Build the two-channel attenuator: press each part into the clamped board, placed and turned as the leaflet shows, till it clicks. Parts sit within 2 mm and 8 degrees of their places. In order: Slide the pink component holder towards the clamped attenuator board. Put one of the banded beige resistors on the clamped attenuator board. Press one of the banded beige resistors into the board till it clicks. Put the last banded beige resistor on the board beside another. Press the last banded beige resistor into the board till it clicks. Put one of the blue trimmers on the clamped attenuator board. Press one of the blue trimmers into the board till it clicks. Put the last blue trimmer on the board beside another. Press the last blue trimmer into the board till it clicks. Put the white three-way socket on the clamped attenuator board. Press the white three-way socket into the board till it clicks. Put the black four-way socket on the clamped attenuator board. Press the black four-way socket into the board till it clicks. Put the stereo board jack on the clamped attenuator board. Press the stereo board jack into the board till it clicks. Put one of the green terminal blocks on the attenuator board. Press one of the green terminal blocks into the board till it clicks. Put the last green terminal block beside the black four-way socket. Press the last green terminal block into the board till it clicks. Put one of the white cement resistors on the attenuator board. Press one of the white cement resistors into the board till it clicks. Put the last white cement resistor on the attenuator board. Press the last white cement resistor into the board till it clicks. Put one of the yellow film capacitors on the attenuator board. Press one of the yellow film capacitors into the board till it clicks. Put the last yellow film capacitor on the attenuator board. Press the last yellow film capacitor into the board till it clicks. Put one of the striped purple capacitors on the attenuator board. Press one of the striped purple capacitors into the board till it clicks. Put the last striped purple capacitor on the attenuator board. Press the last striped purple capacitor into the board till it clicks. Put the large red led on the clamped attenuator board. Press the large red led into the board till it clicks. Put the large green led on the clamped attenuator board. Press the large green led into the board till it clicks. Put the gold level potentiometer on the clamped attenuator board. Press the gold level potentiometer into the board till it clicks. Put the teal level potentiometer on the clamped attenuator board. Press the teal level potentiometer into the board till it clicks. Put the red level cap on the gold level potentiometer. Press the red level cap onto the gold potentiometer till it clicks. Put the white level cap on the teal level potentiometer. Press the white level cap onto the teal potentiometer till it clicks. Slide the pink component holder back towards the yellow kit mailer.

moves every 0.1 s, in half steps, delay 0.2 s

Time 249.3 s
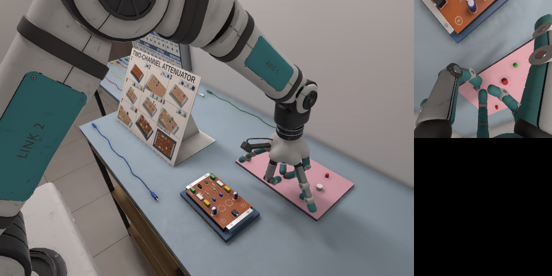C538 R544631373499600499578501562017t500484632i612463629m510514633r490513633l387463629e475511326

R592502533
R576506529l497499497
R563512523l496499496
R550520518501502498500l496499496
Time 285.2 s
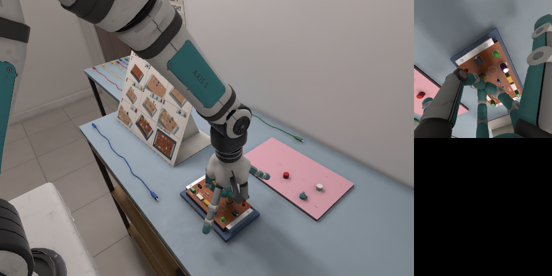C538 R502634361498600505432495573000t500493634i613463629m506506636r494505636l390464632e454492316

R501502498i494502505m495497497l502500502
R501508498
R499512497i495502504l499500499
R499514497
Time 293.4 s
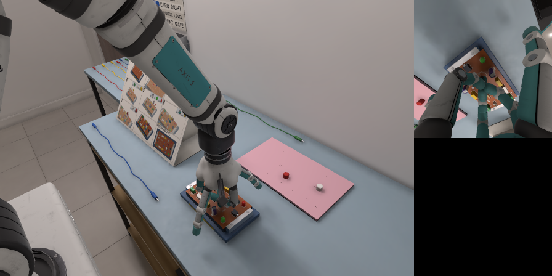C538 R496634357500600500438500578001t500493632i601467638m506506633r494507633l399467638e450491316

hold
R501500498500506500500
R501502498500512500500
hold
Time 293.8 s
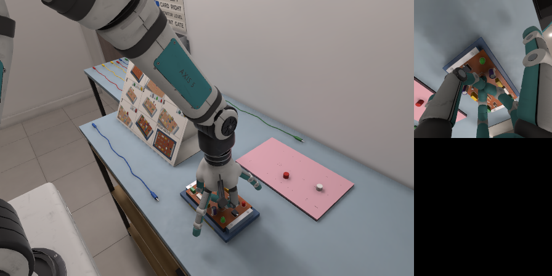C538 R496635357500600500439500580001t500493632i601467638m506506633r494507633l399467638e451491316

hold
R499500497
R499502497
R501504498
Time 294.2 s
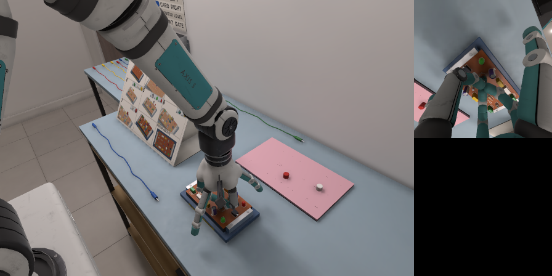C538 R496635357500600500442500582001t500493632i601467638m506506633r494507633l399467638e451491316

R501504498t500503497m499499499r500498499
hold
hold
Rt500502498
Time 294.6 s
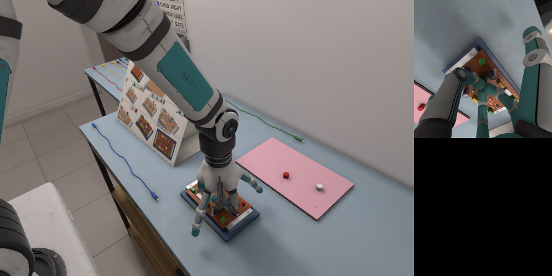C538 R496636357500600500442500582001t500493632i601467638m506506633r494507633l399467638e452491317

Rt500501500m500499500r500499500
Rt500499500m501500500r500501500
Rm501501500
Rt500499500r499501500
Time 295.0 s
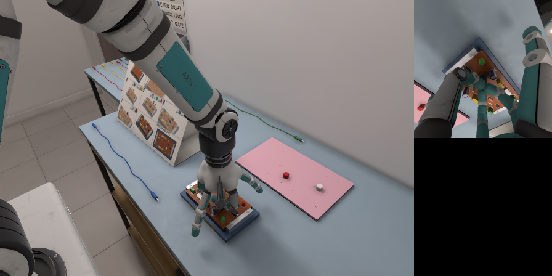C538 R496636357500600500442500582001t500492632i601467638m506506633r494507633l399467638e452491317

Rt500498500i501500499m501502500r499502500l499499499
Rt500495500i506498496m502505500r497504500l494498496
Rt500495500i508497494r498503500l492497494
Ri507498495l492497494
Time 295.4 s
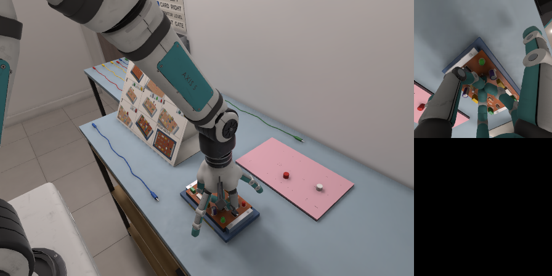C538 R496636357500600500442500582006t500490632i602467637m507508633r493509633l397467637e452491317

Ri507498495r500501500l494498495
Rm500500499l496499496
R499494497
R499490497i501499499
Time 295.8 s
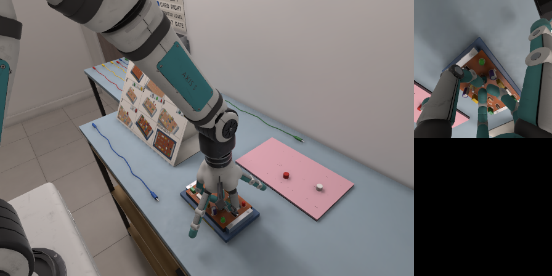C538 R496636357500600500442500582012t500486632i611464630m509511633r492511633l389464631e452491317

R499488497
R501488498
hold
hold
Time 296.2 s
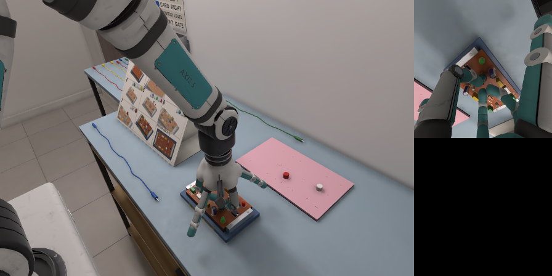C538 R497634357500600500442500582011t500486632i613463629m508511632r492511633l388464629e450491315

hold
Rt500503500m498498500r502497500
Rt500505500m497497500r503496500
Rm497497500r503496500
Rt500505500m497496500r504496500
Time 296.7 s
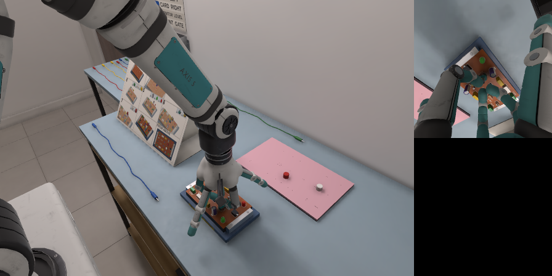C538 R497634357500600500442500582009t500488632i612463629m508510632r492510633l388464629e450491315

Rt500505500m497496500r504495501
Rm496496501r505495501
Rt500501500m498499499r503498498
Rt500503497i498501502m496497496r504497496l502500502
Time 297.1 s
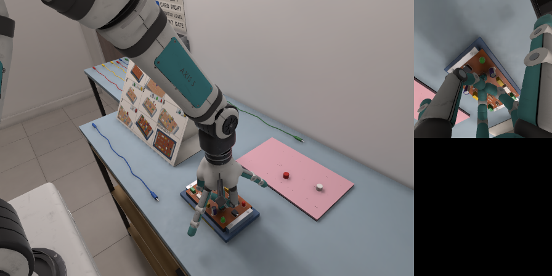C538 R497634357500600500442500582000t500494633i612463629m507506635r494506636l388464629e450491315

R499502497t500504497i497502503r505496496l503501503
R499506497i496502504l504501504
R499510497t500503498i496501503l505502505
R499512497i496501503r504497497l506502505
R499514497t500503498
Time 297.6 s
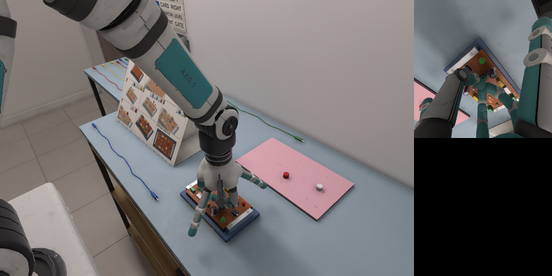C538 R497635357500600500442500582000t500494633i610465632m507506634r495505635l391464632e451491316

R499520497i495502504l502501502
R498522496i495502504r504496497l503501502
R498520496i495502504
R498514496l501500500
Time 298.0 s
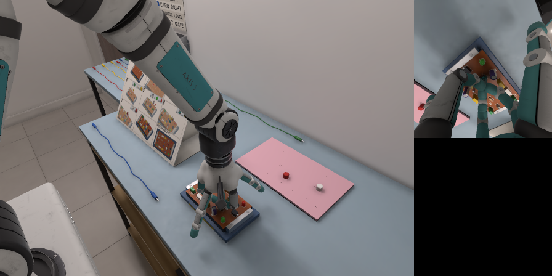C538 R497636357500600500442500582000t500495631i605466636m507506633r495506634l395466636e452492317

R498502496l502500501
R498492496l502501501
R498484496l503501502
R499476497t500501499i501499499m497498497r503497497l501500501
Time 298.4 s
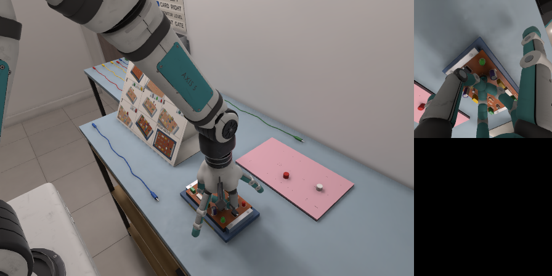C538 R497636357500600500442500582000t500495632i601467639m506506634r495506635l398467638e451491316

R499474497t500497499i506498496m499501498r500501497l495498496
R499478497t500491500i510497492m502505498r497506498l489497492
R501484498t500490500i510497492m503507499r496507497l488496491
R501490498i507498493r497506499
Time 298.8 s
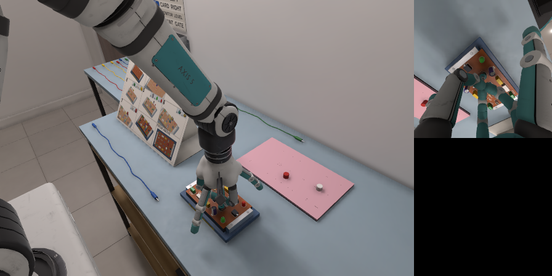C538 R496631357500600500442500582001t500493632i604466637m507507633r494506634l398466637e449489314

Rl497499497
hold
Ri504499496
Ri504499496l497499497
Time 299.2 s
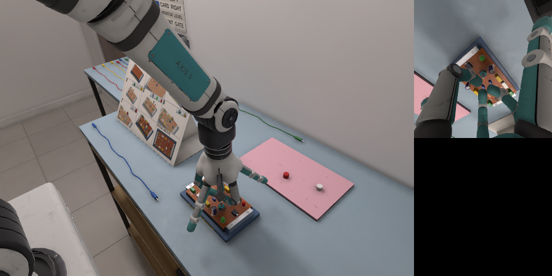C538 R497630357500600500442500582016t500484632i610465632m510513632r491512633l389464631e448489313

R506498501500504500500
R518498508500512500500i504498496
R534500518500524500500
R549500527500540500500
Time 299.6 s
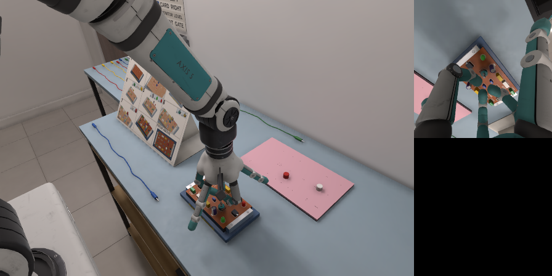C538 R498630358500600500446500584016t500484632i610465632m510513633r490512633l388464630e449490314

R558498532500550500500t500497501i502499498m502503500r498503500
R558498532501556498500i501500499
R553498531501558498500
R550498529500558500500
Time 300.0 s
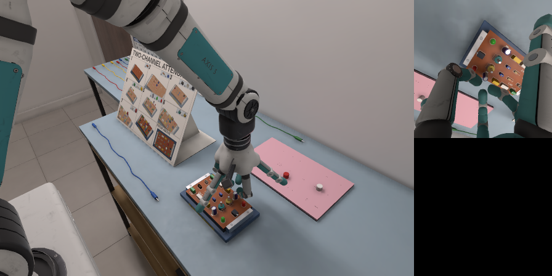C538 R510630365500600499479501598020t500482633i613463629m511515632r489514633l388464630e456494319

R549498527500560500500
R549498527501560498500
R549498527501558498500
R551500528501558498500
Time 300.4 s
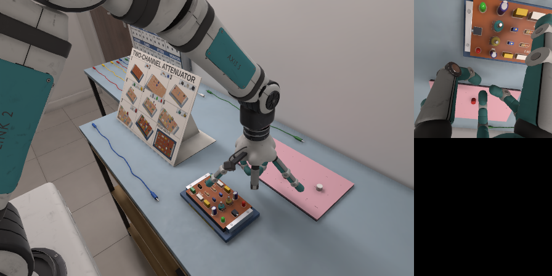C538 R522630372500600499525501597023t500481633i613463629m512516633r489515633l388464630e463500323

R554502530501560498500
R560502533503558499500
R560506533502550501500
R553512531500538500500
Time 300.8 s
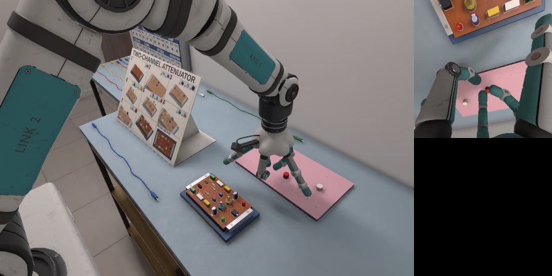C538 R534630379500600500565500576023t500481633i613463629m512516633r489515633l388464630e470507328

R543518525501524498500
R534524518501510498500
R522524510
R511522504
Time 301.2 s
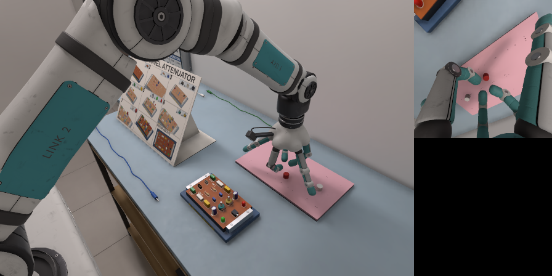C538 R544635386500600499579501562023t500481633i613463629m512516633r489515633l388464630e477517332

R504514500
R501506498
hold
hold
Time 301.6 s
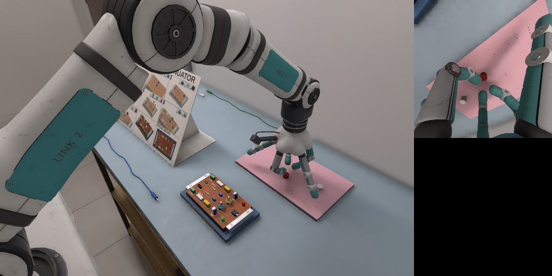C538 R546638387500600500578500562023t500481633i613463629m512516633r489515633l388464630e478520334

hold
R498508499
R498516499
R498520499
R501520498
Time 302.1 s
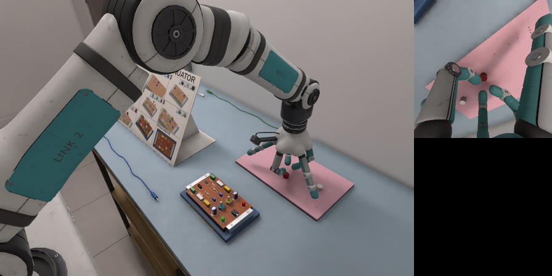C538 R545640387500600500578500562023t500481633i613463629m512516633r489515633l388464630e479521334

R499516497
R499508497
R499502497
hold
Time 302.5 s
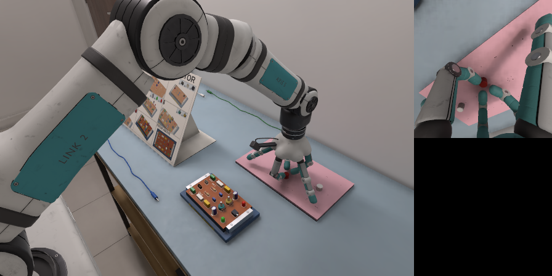C538 R546644387500600500578500562023t500481633i613463629m512516633r489515633l388464630e480523335

Rt500502500m499499500r501499500l499500499
Rt500506500m497496500r503496500
hold
Rt500505500m497496500r503496500
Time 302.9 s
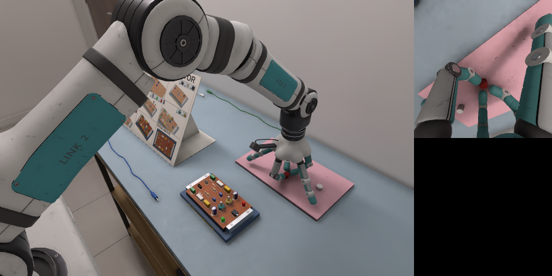C538 R546644387500600500578500562020t500483633i613463629m511515633r489514633l389464631e480523335

Rt500506500m497496500r503496500
Rt500506500m497496500r503496500
Rt500502498i499500501m499499498r501499498l499499499
Rt500501497i497501502m499499498l500499500
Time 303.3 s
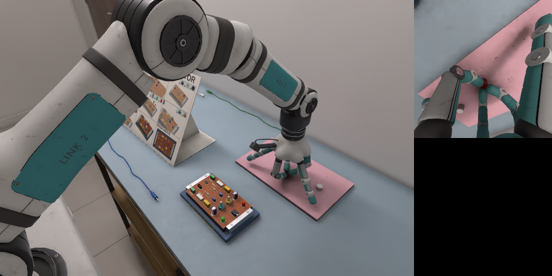C538 R546644387500600500578500562011t500488634i613463629m509512634r492511634l389464631e480523335

Ri497501503l501500501
Ri497501503r501499499
Ri496501503
Ri498501502l501501501
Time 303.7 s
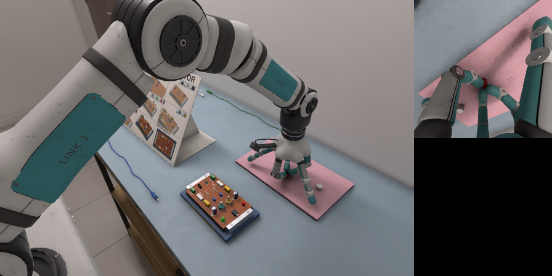C538 R546644387500600500578500562011t500488633i611464631m509512632r492511632l390464631e480523335

hold
R498496499i498501501
R498484499i500500499l501500500
R499468497
R494454494i499500500l502501502
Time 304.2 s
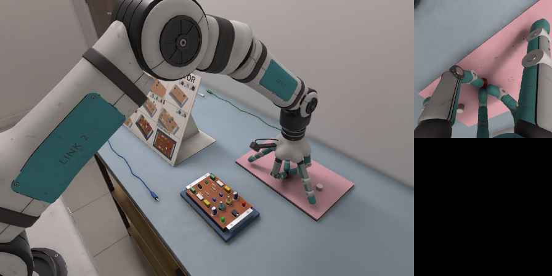C538 R546644387500600500578500562011t500488632i607465634m509512632r492511633l391465633e479522335

R489450491
R482452487i499500501l502501502
R477458484t500501500l501500500
R467464481l499499498
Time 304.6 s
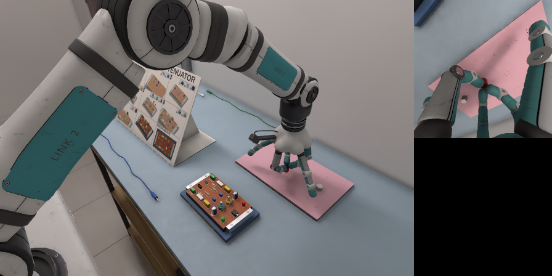C538 R544634386500600500578500562011t500488632i606465634m508512633r492511632l392465634e476515332

R460470477i499500501l500499500
R454476471
R448482467
R441488463l500501500
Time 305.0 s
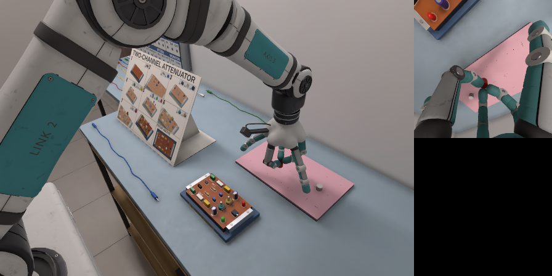C538 R538628382500600500578500562011t500488633i607465634m508512633r492511632l392465633e471509329

R435494461l498500498
R422498454
R413500447l501500500
R415504448
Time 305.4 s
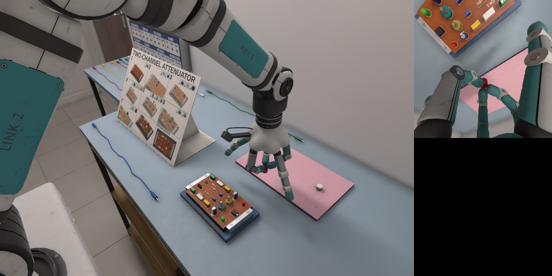C538 R525625375500600500578500562011t500488633i606465635m508512633r492511632l393465634e463500323

R425508454
R444516465
R463520476
R482520487
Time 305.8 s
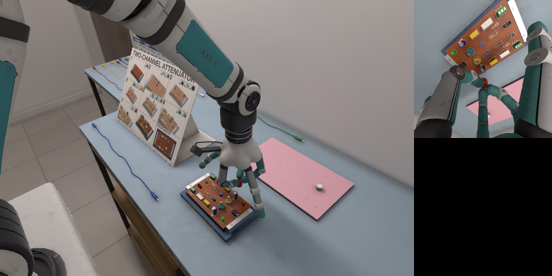C538 R505627363500600500578500562011t500488633i606465635m508512633r492511632l394465634e451491316

R494518494
R498510496
hold
R499498497
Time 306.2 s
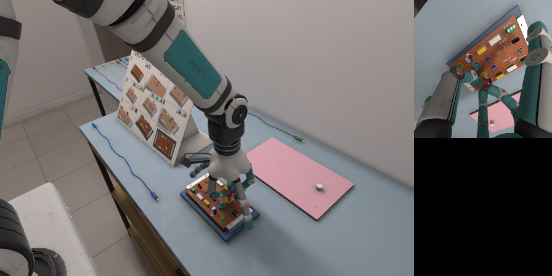C538 R502632361500600500578500562011t500488633i606465635m508512633r492511633l394465634e452492317

hold
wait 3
R499502497
R499504497
R499506497
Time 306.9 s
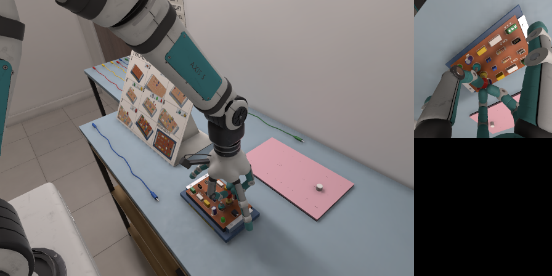C538 R501632361500600500578500562011t500488633i606465635m508512633r492511633l394465634e452492317

R499504497
R499502497
hold
hold
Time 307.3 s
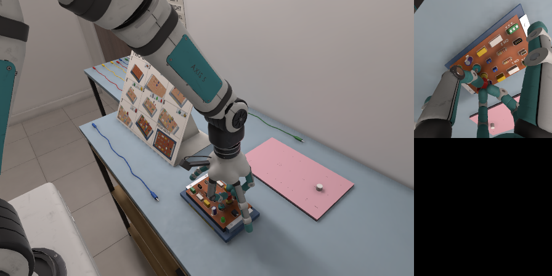C538 R501633361500600500578500562011t500488633i606465635m508512633r492511633l394465634e453492317

Rt500501499m500499499r500499500
hold
Rm500499500r500499500
Rt500499500m500501500r500501500
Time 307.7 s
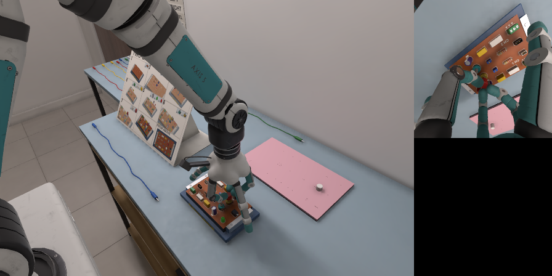C538 R501633361500600500578500562011t500488633i606465635m509512632r492511633l394465634e453492317

hold
Rt500498500m501501500r499501500
Rt500495500i503499498m503503500r498503500l497499498
Ri505499496m502503500l495499496
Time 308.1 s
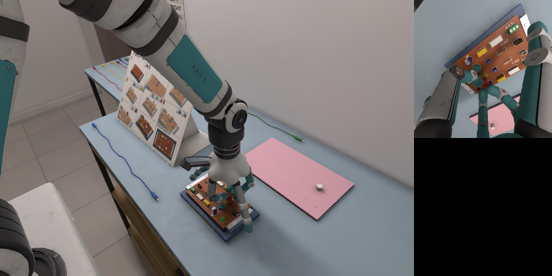C538 R501633361500600500578500562012t500487633i606465635m509512632r492512633l394465634e453492317

Ri505499496m501501500l495499496
Ri504499497l496499497
R498496499
R500494500l499499499
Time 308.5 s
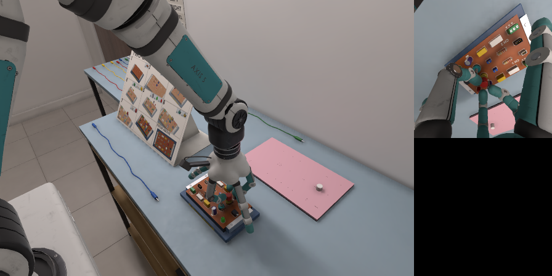C538 R501633361500600500578500562019t500483633i611464631m511514632r490514633l389464630e453492317

R501492498
R501492498
Ri500500499l498499498
hold
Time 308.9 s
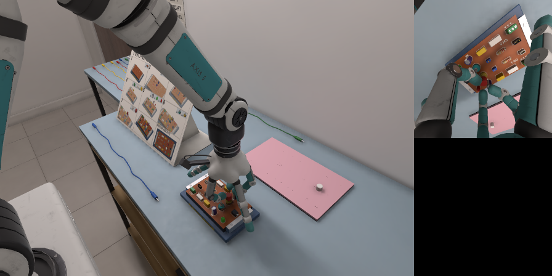C538 R501632361500600500578500562019t500483633i612464630m510514632r490514633l390464632e452492317

Rt500502500m499499500r501498500l497500497
Rt500505500m497496500r503496500
Rt500505500r503496500
Rt500505500m497496500r503495500l498499498
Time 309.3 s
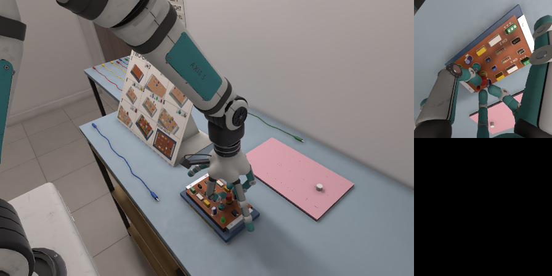C538 R501632361500600500578500562016t500484633i612464629m510513632r491513633l389464631e452492317

Rt500505500m497496500r503495500
Rt500505500m497496500r503495500
Rt500505500m497496500r504495500
Rt500505500m496496501r505495501
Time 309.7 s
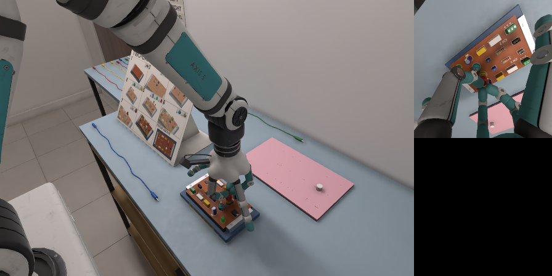C538 R501632361500600500578500562004t500491633i612464629m507508633r493508634l389464631e452492317

Rt500501500m497498500r503498499
Rt500502498i500500501m497498497r504497497l501500500
R499500497t500503497i499500502m496498496r504497497l501500501
R499504497t500503498l501500501
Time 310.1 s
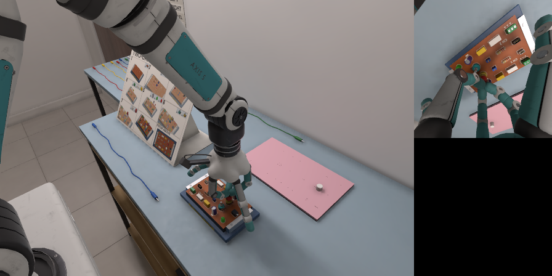C538 R501632361500600500578500562000t500493634i613463629m507506635r494505635l389464631e452492317

R499508497i495502505r504497498
R499510497i497501503l500501500
R499516497l501500500
R498520496m497499498
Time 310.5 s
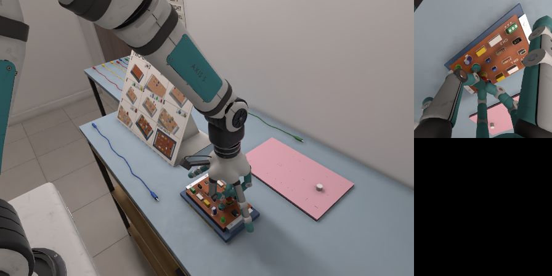C538 R502633361500600500578500562000t500493633i610464632m507505634r495504634l390464632e453492318

R497520498r503499500l502501502
R495520497l502501502
hold
R496510495r504499501l501500501
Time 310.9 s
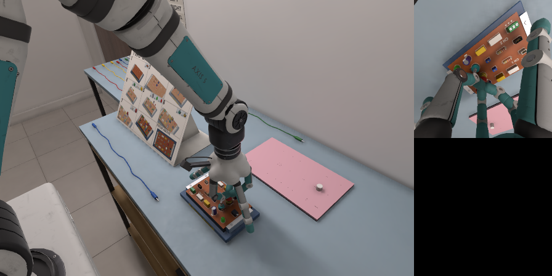C538 R502634361501600500578499562000t500494632i610464632m507505632r494504632l392465634e454493318

R496500495l501500500
R497492498m496499499
R497484498m496499499l499500499
R499478497t500500499i500500499m498501499r502500499l497499497
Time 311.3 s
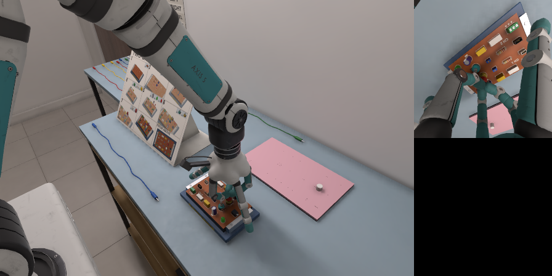C538 R501633361500600500578500562000t500493633i610464632m507506633r494504635l394466635e453492317

R499476497t500495499i502499498m501504499r499505498l495498496
R499480497t500491499i504499496m502507499r497508497l494498495
R499486497i504499496m502506499r497507497
hold
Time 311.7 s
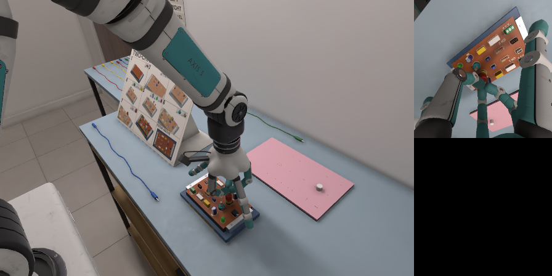C538 R501629361500600500578500562006t500489633i609465633m508509633r493508634l389464631e450491315

Rm501502500
Ri502499498
hold
R501498498i505498496
R513498501i504499496
R530498504
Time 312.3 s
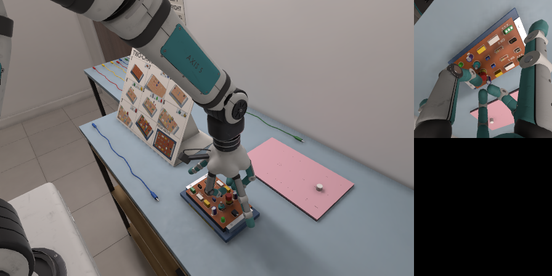C538 R501628361500600500578500562015t500484633i608465633m509513633r491512632l387463629e450490315

R552498507i502499498
R568498510t500498500m501501500r499502500
R587500514t500496500m502503500r498503500
R604500517
